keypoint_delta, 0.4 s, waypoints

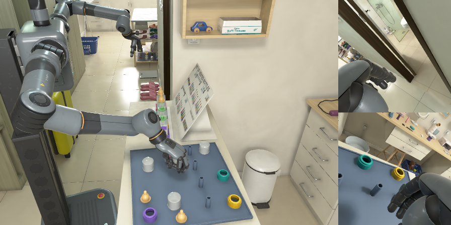R 24 670 734, 0 100 1, 94 0 -35, 25, tips 16 26 123, 25 67 124, 6 67 124, -13 40 66. L -214 508 1632, 1 100 0, -35 0 -94, 96, tips 17 13 122, 29 -106 123, 6 -107 125, -18 -107 121. Camera 1627, 0 51 86, 100 0 0

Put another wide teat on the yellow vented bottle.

R519535365502499515494500483t500500500i500500500m500501500r500500499 L500500500
